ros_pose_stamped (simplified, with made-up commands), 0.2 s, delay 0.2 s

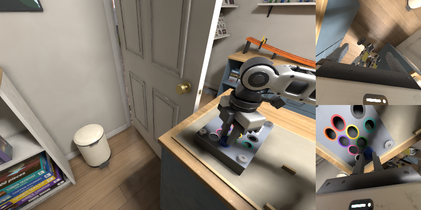R 310 -328 91, 0 0 -100, -99 12 0, 23. L 250 359 195, 0 0 -100, 71 -70 0, 110. Base. Camera 122 -29 417, 76 -27 -59, -34 -94 0
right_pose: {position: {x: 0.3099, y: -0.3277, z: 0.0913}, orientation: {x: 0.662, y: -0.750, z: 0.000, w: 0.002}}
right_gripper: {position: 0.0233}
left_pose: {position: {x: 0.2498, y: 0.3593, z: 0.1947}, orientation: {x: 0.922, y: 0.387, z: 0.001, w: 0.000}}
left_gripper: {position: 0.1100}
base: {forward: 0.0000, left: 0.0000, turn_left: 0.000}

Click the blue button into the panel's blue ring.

right_pose: {position: {x: 0.3097, y: -0.3280, z: 0.0758}, orientation: {x: 0.662, y: -0.750, z: 0.000, w: 0.001}}
right_gripper: {position: 0.0177}
